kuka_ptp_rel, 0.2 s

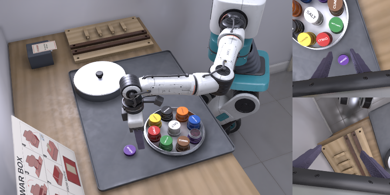R joints 125 17 -107 67 -58 98 -133, 514 -107 253, 0 0 -100, 0 100 0, 128. L joints 85 89 -76 65 86 -103 -6, 311 683 76, -9 -4 -99, -32 95 -1, 58. Torso joints 268. Base. Camera 100 1378 983, 19 -69 -69, -97 -25 -1

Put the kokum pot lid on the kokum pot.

R: PTP_REL {A1 0.07, A2 0.10, A3 0.02, A4 0.19, A5 0.01, A6 -0.03, A7 0.09}
L: PTP_REL {A1 0.63, A2 -8.44, A3 0.88, A4 -12.86, A5 -3.62, A6 -1.09, A7 -0.76}
